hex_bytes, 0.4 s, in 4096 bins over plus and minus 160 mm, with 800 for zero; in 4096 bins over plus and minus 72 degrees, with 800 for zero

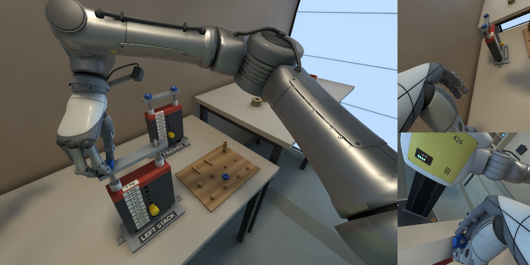R -200 270 257, 0 100 0, -6 0 -100, 20, tips 15 29 134, 26 65 136, 7 66 135, -11 43 69. L -499 200 305, 1 100 -1, -24 -1 -97, 62, tips 12 -12 134, 26 -90 135, 7 -90 135, -11 -43 71. Base. Head -11 36. Camera 572, 0 59 81, 100 0 0

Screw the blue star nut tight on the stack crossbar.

8028057FF81080BC50F447F87F07F88027F57EE8008008008008017C88037FD7FF800800800684800800800800800800800800800800800800800800800800800
